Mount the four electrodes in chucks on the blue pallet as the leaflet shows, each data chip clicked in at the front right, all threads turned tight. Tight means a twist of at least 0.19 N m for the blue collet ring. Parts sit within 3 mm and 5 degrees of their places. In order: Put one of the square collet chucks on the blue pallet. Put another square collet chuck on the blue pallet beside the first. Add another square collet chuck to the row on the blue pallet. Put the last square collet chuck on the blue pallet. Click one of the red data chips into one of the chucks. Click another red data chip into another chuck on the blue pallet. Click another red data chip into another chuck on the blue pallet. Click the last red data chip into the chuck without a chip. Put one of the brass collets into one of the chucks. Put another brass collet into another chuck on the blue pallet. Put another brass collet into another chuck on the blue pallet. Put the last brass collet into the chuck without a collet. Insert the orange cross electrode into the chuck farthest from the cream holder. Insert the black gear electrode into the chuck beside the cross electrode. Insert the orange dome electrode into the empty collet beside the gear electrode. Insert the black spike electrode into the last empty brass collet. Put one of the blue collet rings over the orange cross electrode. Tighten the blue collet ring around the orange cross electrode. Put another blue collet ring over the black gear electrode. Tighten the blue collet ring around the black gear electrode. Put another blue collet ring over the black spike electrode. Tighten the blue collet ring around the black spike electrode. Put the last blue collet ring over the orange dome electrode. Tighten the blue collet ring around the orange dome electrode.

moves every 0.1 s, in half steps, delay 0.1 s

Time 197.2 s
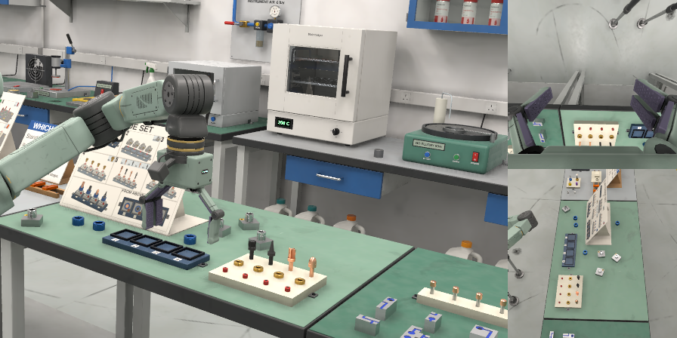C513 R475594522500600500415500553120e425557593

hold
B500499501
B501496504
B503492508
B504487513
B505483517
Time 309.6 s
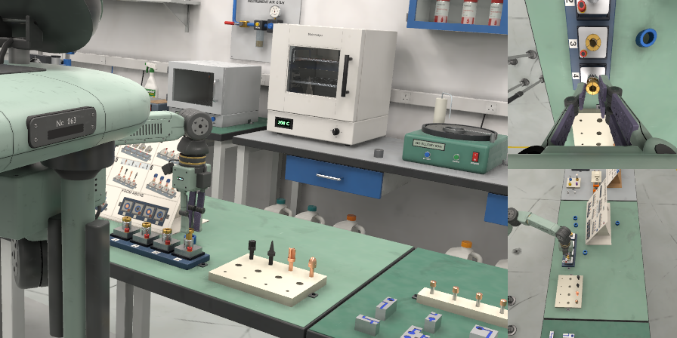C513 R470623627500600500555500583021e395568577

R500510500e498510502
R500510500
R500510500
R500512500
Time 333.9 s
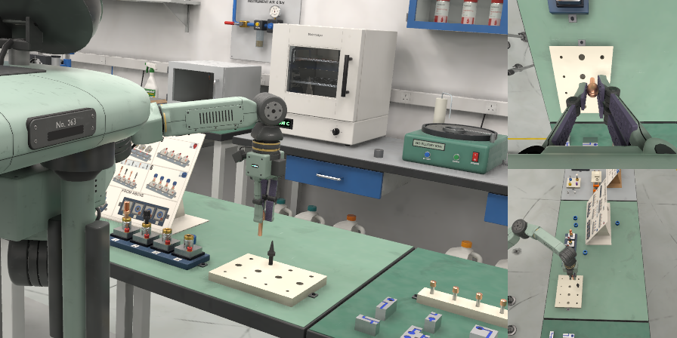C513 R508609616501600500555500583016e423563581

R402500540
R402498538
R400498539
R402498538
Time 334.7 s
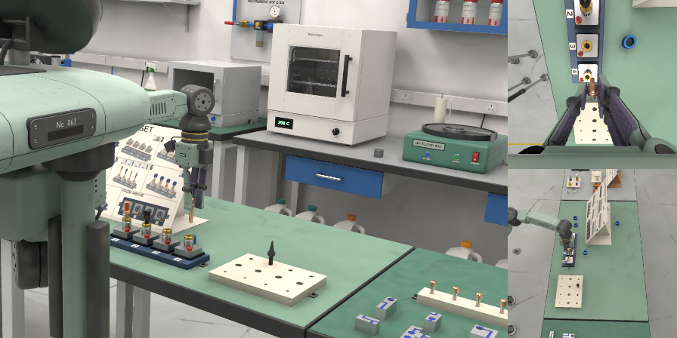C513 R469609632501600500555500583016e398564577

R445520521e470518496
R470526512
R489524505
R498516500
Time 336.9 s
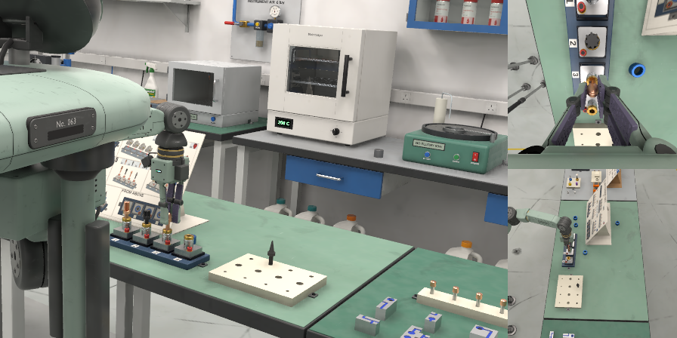C513 R457622637500600500555500583016e390570576

R500510500
R500510500500500500513
hold
hold
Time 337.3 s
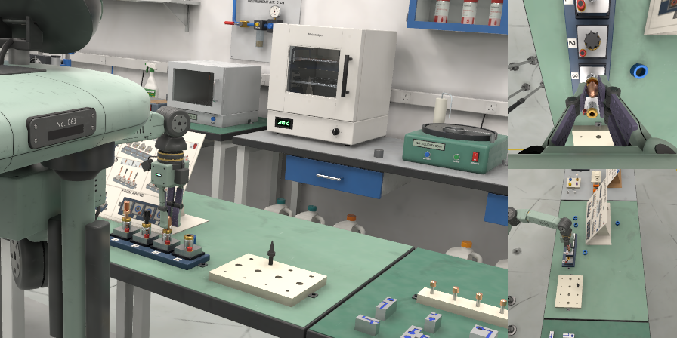C513 R457624637500600500555500583020e390571576

hold
hold
hold
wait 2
R500478500
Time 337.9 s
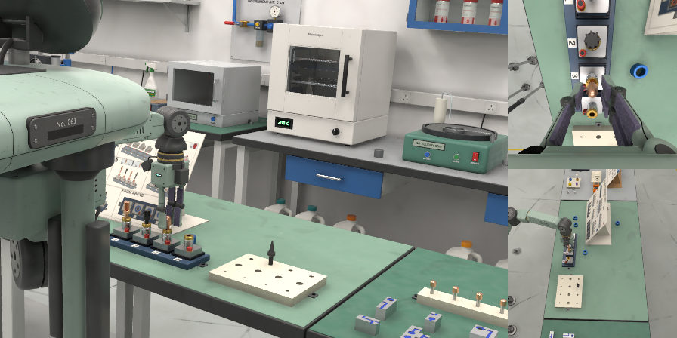C513 R457624637500600500555500583029e390571576

R500454500
R506440497
R515442494
R540458489
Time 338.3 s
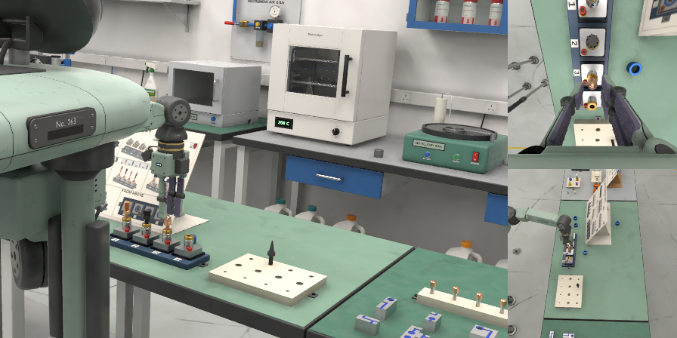C513 R457616636500600500555500583029e391568575

R565476482
R584494475
R597506470
R603512467
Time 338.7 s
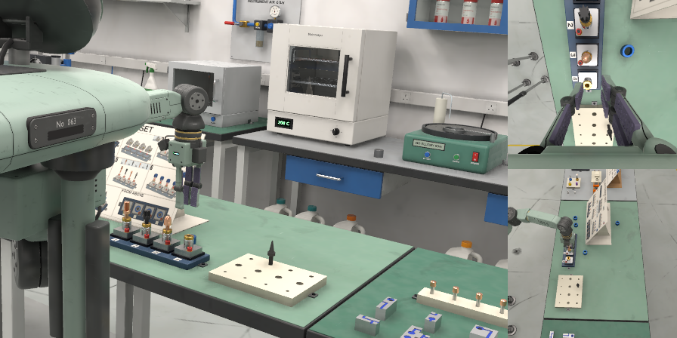C513 R469610633500600500555500583029e400564577

R605512467
R603512469
R605512467
R601514469
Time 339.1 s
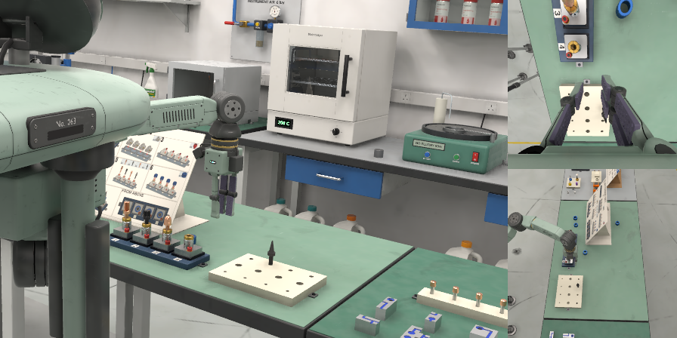C513 R492612626500600500555500583029e415564581

R599514470
R590514473
R578516476
R553532483
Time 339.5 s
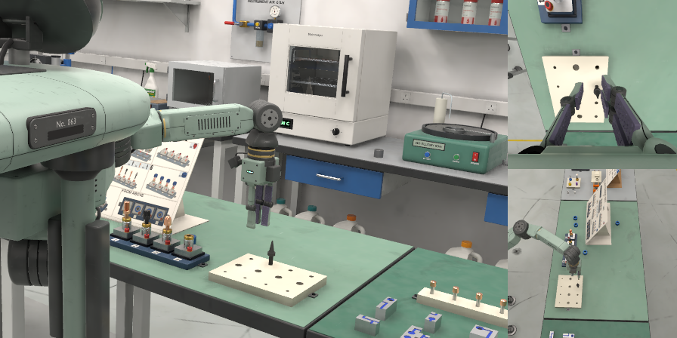C513 R515615619500600500555501583029e435566581

R529548492e517530508
R512558498
R504560499
R500548500
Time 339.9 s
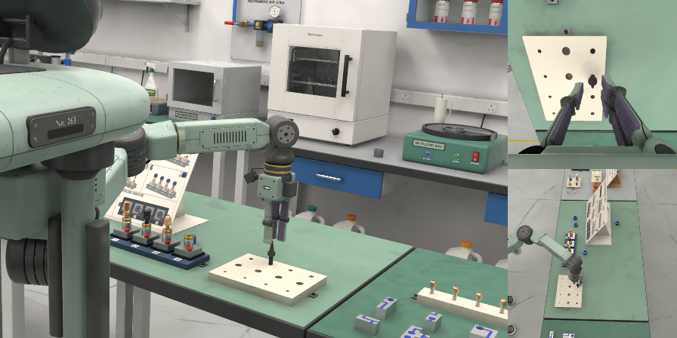C513 R521624617500600500555500583029e438571583

R500536500
R500518500
hold
hold
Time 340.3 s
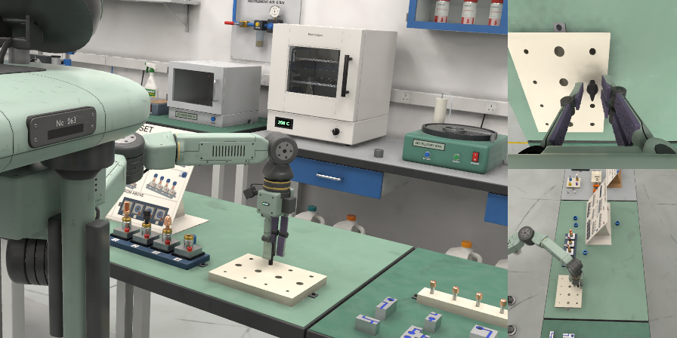C513 R521632617500600500555500583029e437575584

hold
R500500500
R500500500500500500480
hold
hold
